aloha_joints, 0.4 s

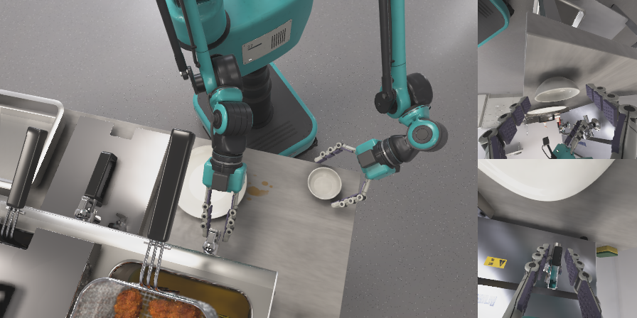R joints 15 29 160 -32 46 42, 554 -418 110, 57 -54 -62, 69 72 0, 34. L joints -11 58 140 48 93 -93, 579 -124 32, -20 -72 -67, 96 -26 0, 108. Torso joints 221. Camera 703 -396 911, -31 12 -94, 51 86 -6
[-0.196, 1.007, 2.450, 0.837, 1.621, -1.620, 0.93, 0.260, 0.513, 2.786, -0.554, 0.806, 0.735, 0.29, 0.221]

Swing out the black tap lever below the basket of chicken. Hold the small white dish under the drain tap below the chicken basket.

[-0.201, 1.013, 2.453, 0.836, 1.617, -1.616, 0.66, 0.263, 0.524, 2.787, -0.549, 0.806, 0.729, 0.11, 0.221]
